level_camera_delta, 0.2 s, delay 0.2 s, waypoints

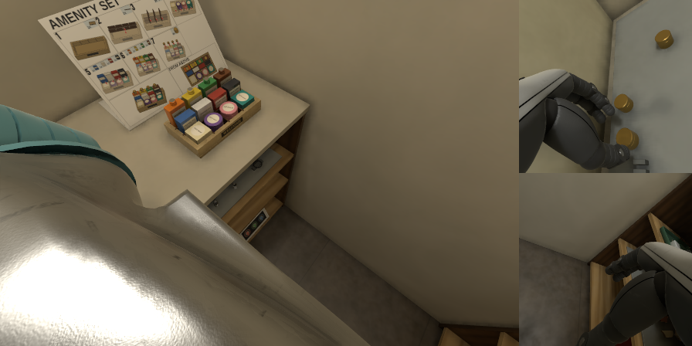R 294 736 -217, 0 100 0, 93 0 36, 96, tips 15 -12 123, 21 106 124, 4 106 125. L -714 458 -139, 0 100 0, 98 0 -19, 42, tips 15 -19 125, 24 -75 125, 6 -76 126. Base. Head 40 58. Camera 1368, 0 85 53, 100 0 0

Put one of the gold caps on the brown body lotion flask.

R500500500500499500500t500500500 L500513499500500500488t500494500i500505500m500506500 E499500
